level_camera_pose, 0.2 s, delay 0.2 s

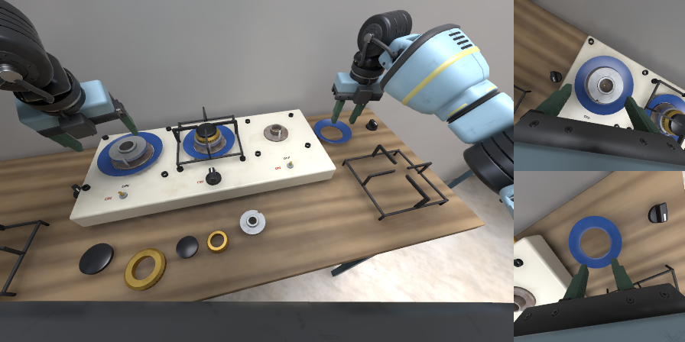R 250 338 456, -1 100 3, 100 1 -3, 42. L -318 270 302, -19 92 33, 88 1 48, 96. Base. Head 0 52. Camera 416, 0 79 62, 100 0 0
R563585364499600503600501497042 L421567325481592533588501548096 B500500500 E500500

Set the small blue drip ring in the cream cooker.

R560589369499600498600501496042 L421565321490590543597501522096 E501500
